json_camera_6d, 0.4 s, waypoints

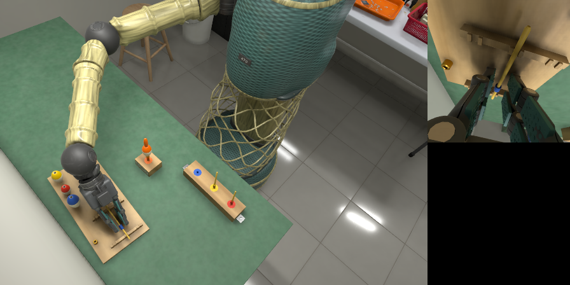R -294 238 884, 28 84 47, 73 -50 45, 22. Base. Camera 1735, 13 -55 -82
{"arm": {"position": [-0.294, 0.238, 0.884], "rotation": [-0.618, -0.220, 0.755, 0.735, -0.504, 0.454], "gripper": 0.022}, "base": [0.000, 0.000, 0.000]}

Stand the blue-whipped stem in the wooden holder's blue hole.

{"arm": {"position": [-0.294, 0.238, 0.884], "rotation": [-0.618, -0.220, 0.755, 0.735, -0.503, 0.454], "gripper": 0.000}, "base": [0.000, 0.000, 0.000]}
